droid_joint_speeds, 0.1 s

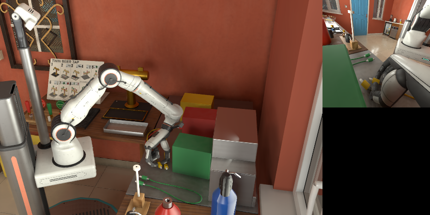R joints 0 39 96 -58 104 160, 506 -152 1, 2 -44 -90, -99 -12 4, 3, tips 25 49 153, 26 82 155, 9 63 93, -14 59 83, -31 58 75. Torso joints 409. Base. Camera 179 -1450 1072, 23 85 -48, 96 -27 -2

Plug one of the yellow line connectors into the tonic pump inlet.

[0.00, 0.00, 0.00, 0.00, 0.00, 0.00, 1.00, 0.000, 0.000, 0.000, 0.000, -0.011, 0.000, 0.000, 0.000, 0.000, 0.005, 0.005, 0.017, 0.003, -0.009, 0.013, 0.000, 0.000, 0.000, 0.00]
